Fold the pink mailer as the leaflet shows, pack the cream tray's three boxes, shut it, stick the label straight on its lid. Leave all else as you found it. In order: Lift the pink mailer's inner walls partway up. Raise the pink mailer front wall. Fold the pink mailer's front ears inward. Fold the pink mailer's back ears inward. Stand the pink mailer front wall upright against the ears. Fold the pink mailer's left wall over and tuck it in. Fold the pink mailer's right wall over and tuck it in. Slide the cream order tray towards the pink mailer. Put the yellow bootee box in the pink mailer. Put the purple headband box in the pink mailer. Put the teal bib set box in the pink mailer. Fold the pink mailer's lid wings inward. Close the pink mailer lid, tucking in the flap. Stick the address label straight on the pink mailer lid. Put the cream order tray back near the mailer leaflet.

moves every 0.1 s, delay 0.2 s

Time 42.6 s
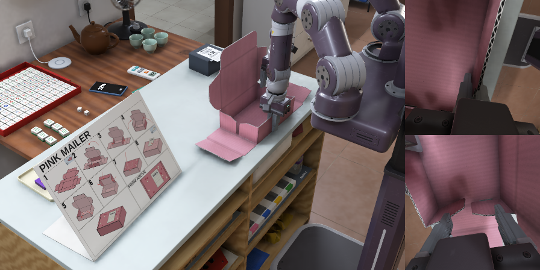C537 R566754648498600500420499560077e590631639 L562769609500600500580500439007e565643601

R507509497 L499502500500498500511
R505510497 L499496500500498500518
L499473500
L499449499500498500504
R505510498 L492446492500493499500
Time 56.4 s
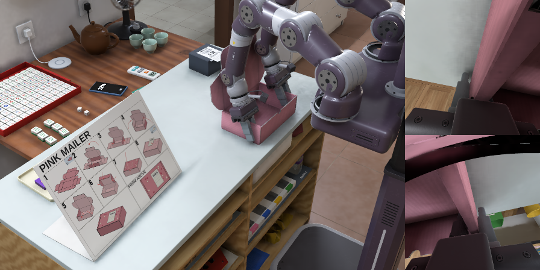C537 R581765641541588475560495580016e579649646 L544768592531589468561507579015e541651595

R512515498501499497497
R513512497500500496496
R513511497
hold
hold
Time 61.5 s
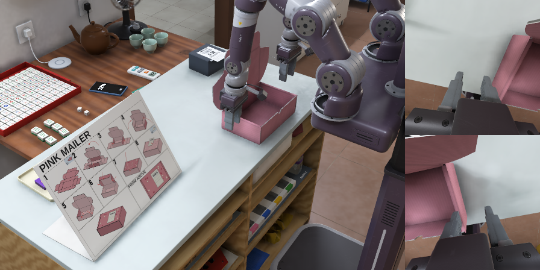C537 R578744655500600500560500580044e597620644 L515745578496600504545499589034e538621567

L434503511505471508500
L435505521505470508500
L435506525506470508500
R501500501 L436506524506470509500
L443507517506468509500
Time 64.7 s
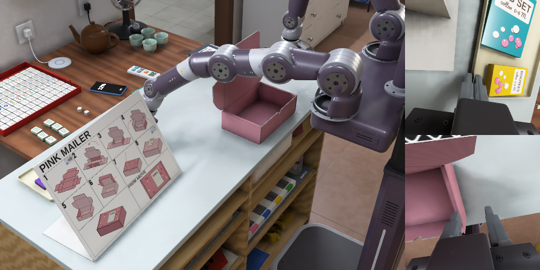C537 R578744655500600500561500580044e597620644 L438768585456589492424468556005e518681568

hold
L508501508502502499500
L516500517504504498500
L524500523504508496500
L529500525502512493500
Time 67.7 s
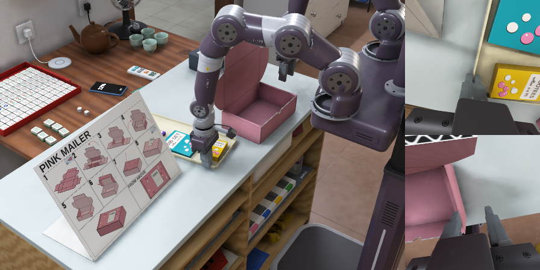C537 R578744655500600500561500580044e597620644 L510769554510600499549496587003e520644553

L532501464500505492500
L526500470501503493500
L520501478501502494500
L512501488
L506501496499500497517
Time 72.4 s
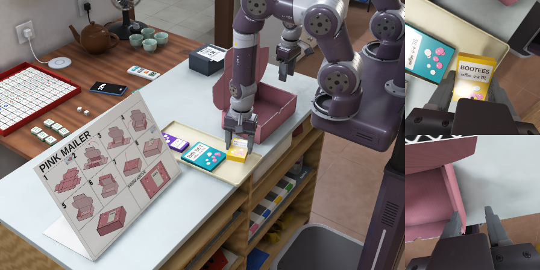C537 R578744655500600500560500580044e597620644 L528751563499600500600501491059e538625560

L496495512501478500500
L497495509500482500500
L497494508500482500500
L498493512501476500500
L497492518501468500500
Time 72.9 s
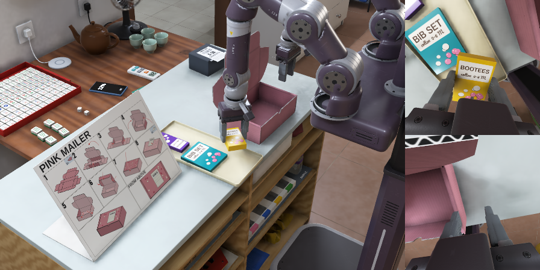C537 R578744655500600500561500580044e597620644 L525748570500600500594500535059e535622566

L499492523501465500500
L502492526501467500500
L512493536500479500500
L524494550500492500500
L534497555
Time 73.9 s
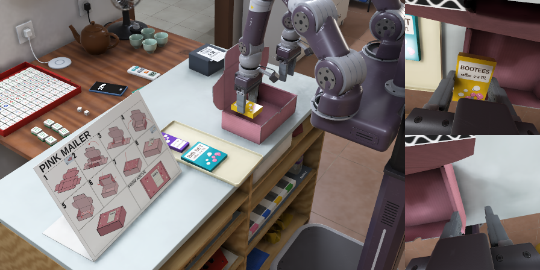C537 R578744655500600500560500580044e597620644 L542744611499600499560502580059e558622592

L527500535
L512500514
hold
L499500498501500499500
L499499498501500499500
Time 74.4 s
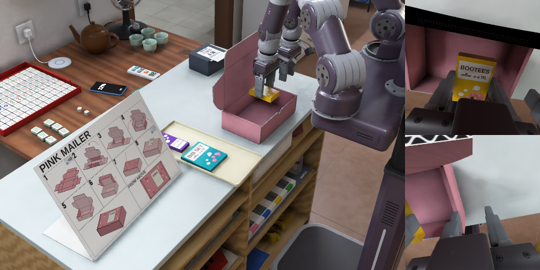C537 R578744655500600500561500580044e597620644 L555744630499600499560501580059e567625599

L500499499
hold
L501501499
L500515500
L499533500
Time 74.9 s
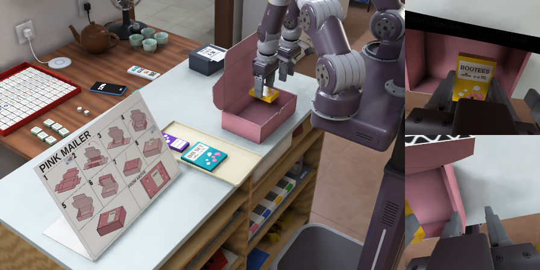C537 R578744655500600500561500580044e597620644 L555745629500600500560500580059e567625599

L498543500
L498544501
L499533500
L500521499
L501510498
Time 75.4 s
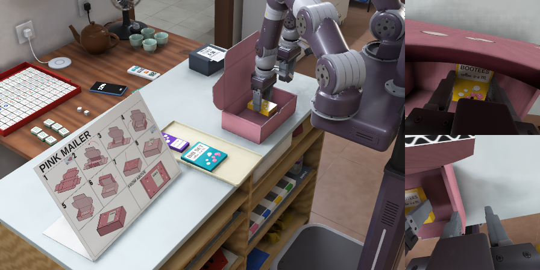C537 R578744655500600500561500580044e597620644 L554764630500600500561500580059e564642606

L501504499501500500512
L500500500
hold
L500498499
hold
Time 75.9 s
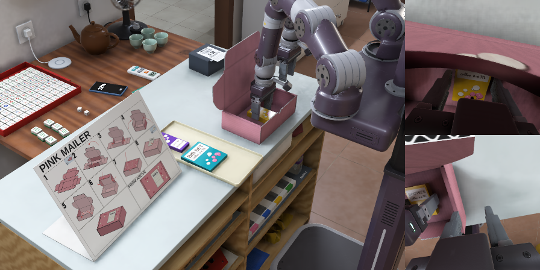C537 R578744655500600500561500580044e597620644 L554767630500600500560500580071e563645607

hold
hold
L499472497
L496446494
L489442483
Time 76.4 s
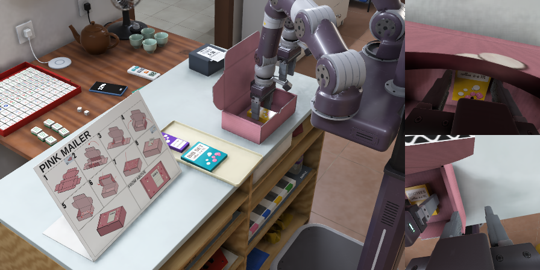C537 R578745655500600500561500580044e597620644 L554763630500600501561499580071e564640606

L480454470499500500500
L470474458499499500500
L464493449
L461501445499499500500
L461502444
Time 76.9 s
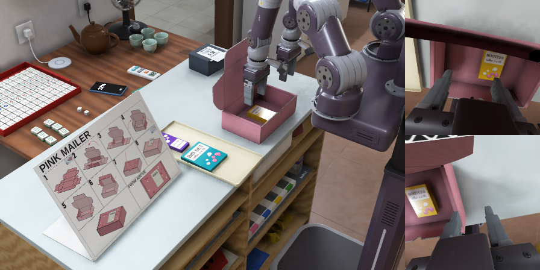C537 R578744655500600500561500580044e597620644 L540744610500600501560499580071e556622590

L461502444499499501500
L461503444
L458504448499499501500
L454505454
L447509472499498501500
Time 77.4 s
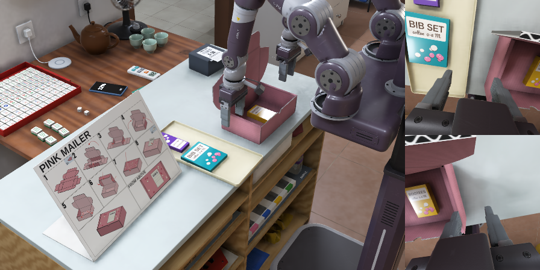C537 R578744655500600500561500580044e597620644 L518746582500600501559499581071e539622572

L441513492499497501500
L440515511499497501500
L442516523499497501500
L444517529499497501500
L449516528500498501500
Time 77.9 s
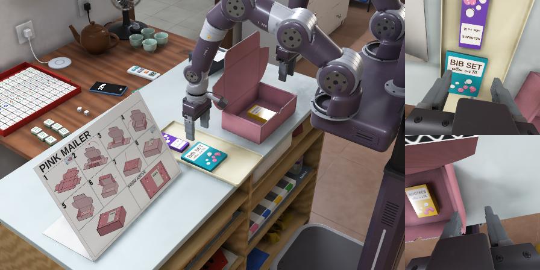C537 R578744655500600500561500580044e597620644 L487754583501600500555500584071e525637566

L469509518
L489502506
L499499501
hold
hold
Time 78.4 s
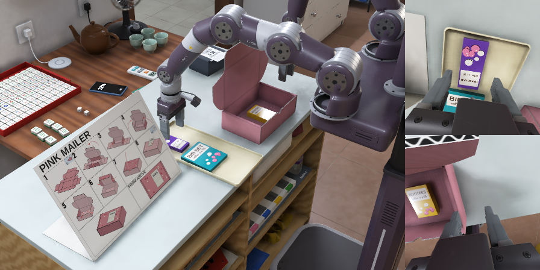C537 R578744655500600500560500580044e597620644 L476757589500600500553500585071e520650569

hold
hold
L501499500
L501499500
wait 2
L497515501500499500500
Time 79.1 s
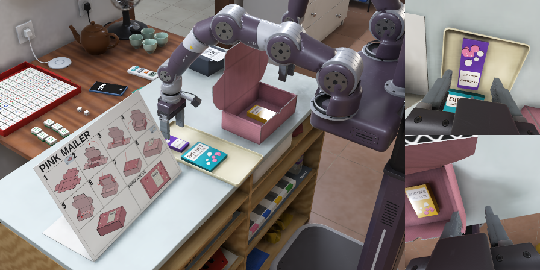C537 R578744655500600500561500580044e597620644 L476757589500600500554500584071e521650569

L495530501500498500500
L496530500
L498520500
L501509500
hold
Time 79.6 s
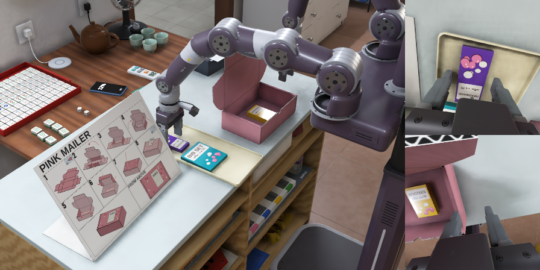C537 R578744655500600500561500580044e597620644 L474769590501600500552500585071e519662570

hold
L500499500500500500475
hold
hold
hold
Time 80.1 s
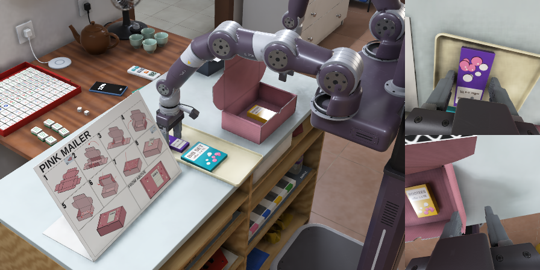C537 R578744655500600500561500580044e597620644 L474770590500600500552500585049e519663570

L502500499
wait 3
L507474496
L517451492500501500500
L534454483500503500500
L551471474500504500500
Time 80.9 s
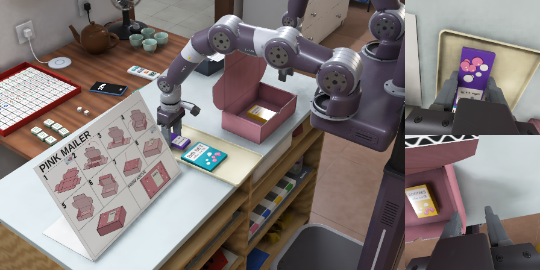C537 R578744655500600500561499580044e597620644 L477760588499600500552500585049e520651569

L559479470500504499500
L561482473499504499500
L562484487499504499500
L563487505499504499500
L558492527
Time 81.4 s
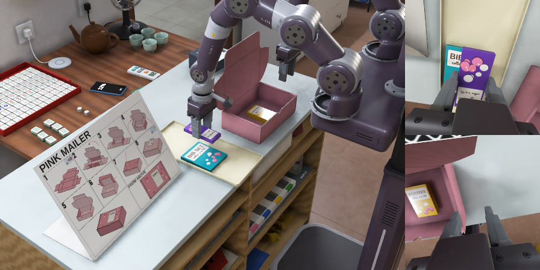C537 R578744655500600500561499580044e597620644 L510747577499600500559500581049e532626565

L550497544500501499500
L544499552
L541500555
L541500556
L539500553
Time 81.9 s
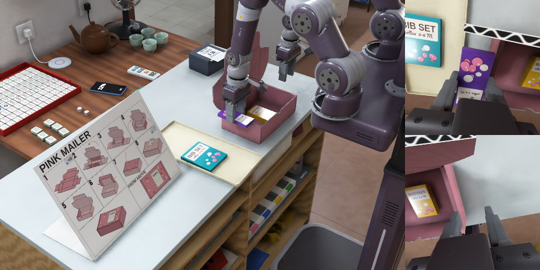C537 R578744655500600500560500580044e597620644 L532746599499600499560501580049e548623583

L525500532
L509500511
L501500501
L500499499
hold
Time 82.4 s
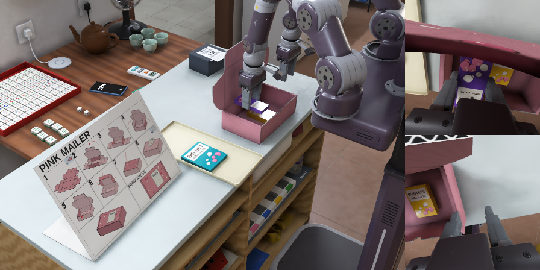C537 R578744655500600500561500580044e597620644 L542747614499600500560500580049e557625592

hold
hold
hold
hold
L501518499
L501537499
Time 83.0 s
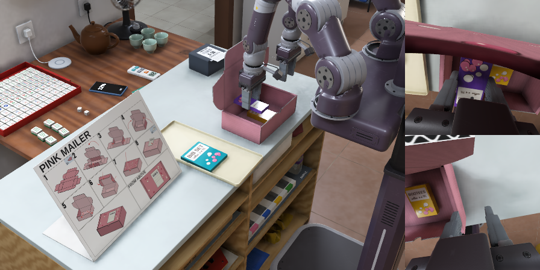C537 R578744655500600500561500580044e597620644 L542747614499600500560500580049e557625592

L501546499
L501543499501500500500
L501532499
L501519499
L501509499
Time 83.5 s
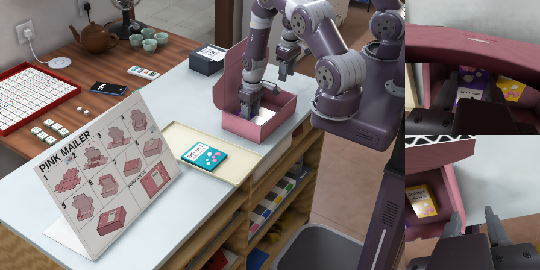C537 R578744655500600500561500580044e597620644 L542767614500600500560500580049e552642599

L501502499500500500512
hold
L500499500
hold
hold
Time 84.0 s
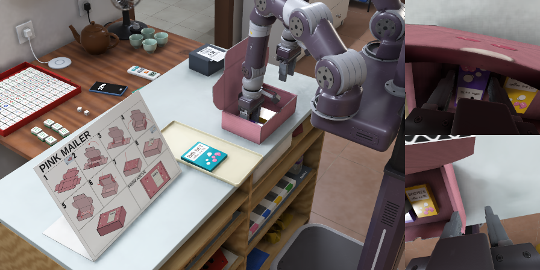C537 R578744655500600500561500580044e597620644 L543770614500600500560500580061e552645599

hold
R484499478499500501500 L500476498
R467499458498500502497 L499453497
R461498449498500502500 L495444492
R460497448497500502500 L491447486500500500494
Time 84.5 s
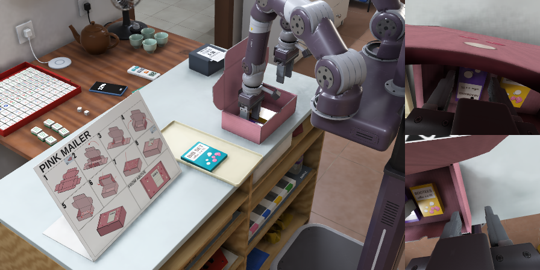C537 R570745644499600499561501580041e593621638 L542757614500600500560500580061e554636596

R460497449497500502500 L483461475502500498500
R460498449497499503497 L475477464504500496494
R459498450497499503500 L470490457505499495500
R460498449496500502500 L469496455505499496494
R461498449496500502500 L470499454505500496500
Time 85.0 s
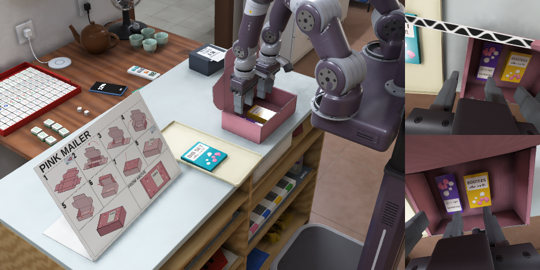C537 R549744617497600496560506580038e584624620 L530743597505600507559491580043e548620578

R461498450497500503496 L470499454505500496494
R461501451497499503500 L469499454505500496500
R461505452497499503500 L470500455505500496497
R461513454496500503500 L469507457505499496500
R461522458496500503500 L469516461505499496500
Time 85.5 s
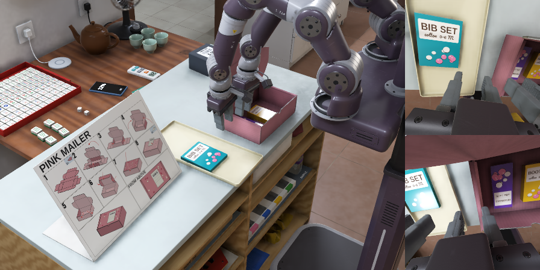C537 R531745593494599492559510580034e578633604 L516743575513598518558478578034e535622556

R462529462496500503500 L469525467506500495500
R466531466497499504500 L472529472506500495500
R480520479 L483520483
R494506492498500502500 L495507494501500500500
hold
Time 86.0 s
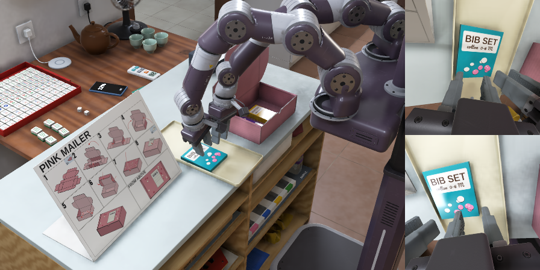C537 R513759574491599487558516580034e570656595 L501754558521594528555465576034e522638541

L503498500
hold
hold
L500500500
R500499500
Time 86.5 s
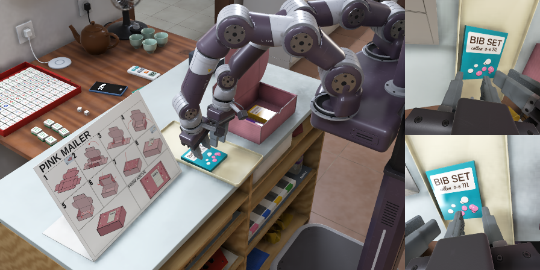C537 R513759574490598486558517579034e570656596 L501754558520594528556466576034e522638541

L501499501
hold
hold
hold
R500515502500499500500
R499530504500498500500
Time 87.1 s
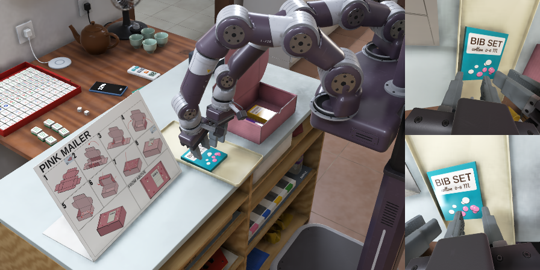C537 R513759574490598486558517579034e570657596 L501754558520594528556466576034e522638541

R499527503
R500514501
R501505500
hold
hold
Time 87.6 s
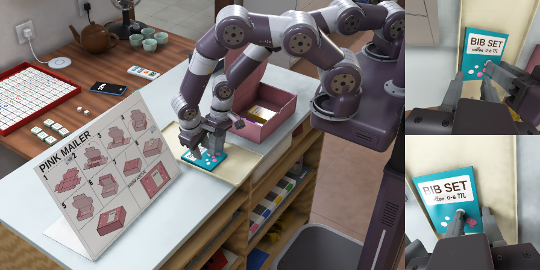C537 R512769575490598486557517580034e569667596 L501754559520594528556466576034e522638541

hold
R504501501
R507501501
R514501502
R519501502 L502499501
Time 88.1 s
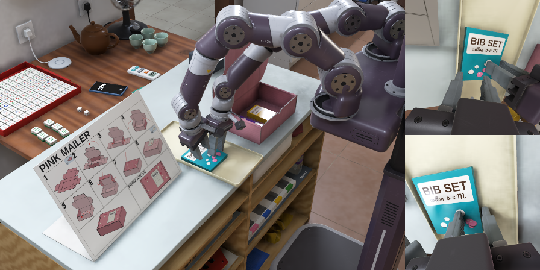C537 R513769575490598485557518580034e569666596 L501754558520594528556466576034e522639541

R519501502 L504503504500499500500
R516500502 L506508507
R510494501 L506510508
R503486502499500500500 L506510508500499500500
R495482507493500505500 L506510509
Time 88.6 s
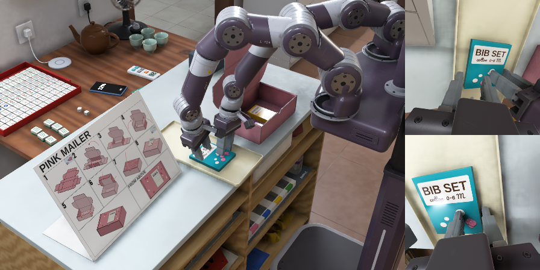C537 R520767576490598485557518580034e571659596 L503758561520594528555465576034e521641542

R489483513487500510500 L506509508
R491489512490500508500 L505505505
hold
L501499500
hold
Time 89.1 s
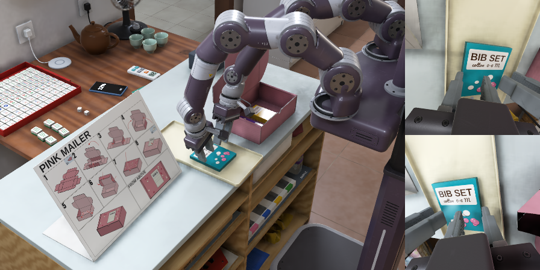C537 R516762580481594472555534577034e571654603 L504762564520594528554466577034e520644545

hold
hold
R502498501 L502498501
R503498502 L503498502
R503499501500500501500
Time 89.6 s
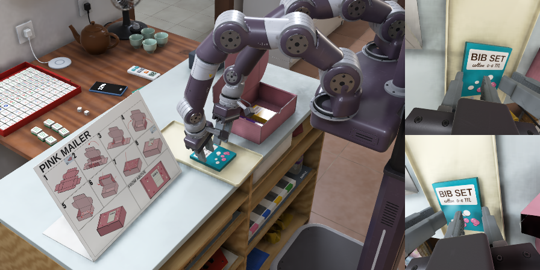C537 R516762580481594473555534577034e571654603 L504761564520594528554466577034e520644545

hold
hold
hold
R500506500 L500506499
R499512499 L500513498
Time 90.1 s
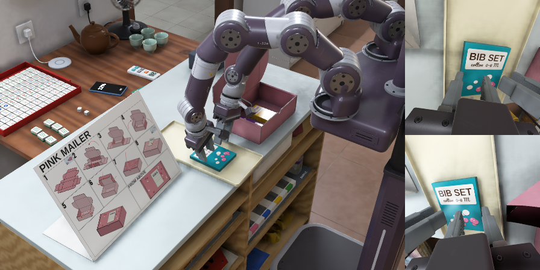C537 R516762580480594473554534577034e571654603 L504762564520594528554466577034e521643545

R499514499 L500515498500499501500
R500512499 L502512500
R497506495 L505506505
R495501491 L508501509
R496498493 L507499507500500500500
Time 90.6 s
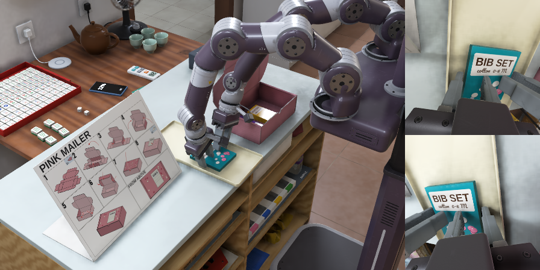C537 R515769579480594473554534577034e570660602 L505768565519594528554466577034e519649545

hold
hold
hold
R498498497 L504499503
R499498498 L503499502
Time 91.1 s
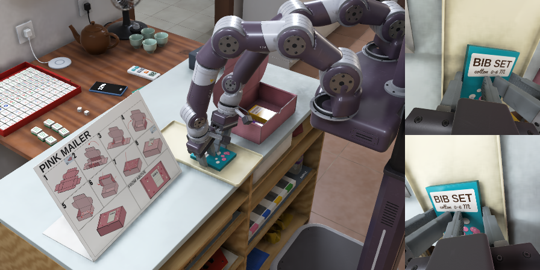C537 R515769578481595474555532577036e570660601 L505768566518595527554468577036e520648547

hold
hold
R499482497 L504482502
R501465498 L505465503
R508456502 L512457507501501499500
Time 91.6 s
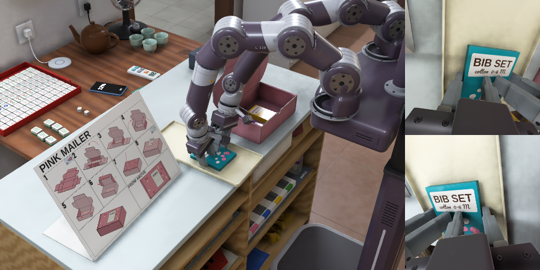C537 R515764579481594474555533577035e570658602 L505763565518594527554467577035e520646546

R516456507498501501500 L520458513501502499500
R523460515498502500500 L527462522501502499500
R529468523499502500500 L533470530501502498500
R532481532 L536482538
R532492537 L537493543502501498500e516492529
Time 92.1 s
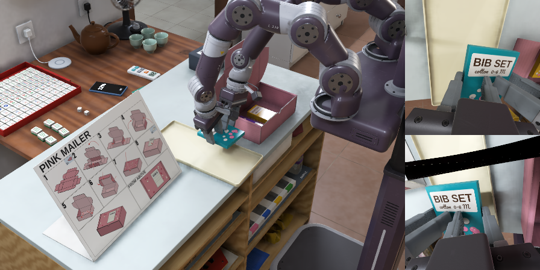C537 R526745588480594474557533575035e578636607 L516744575519595526557468576036e531627552

R532498540 L537498545e514496532
R532500540 L536499545
R532501540 L537500545
R532500540 L537499545
R532500541 L537499545
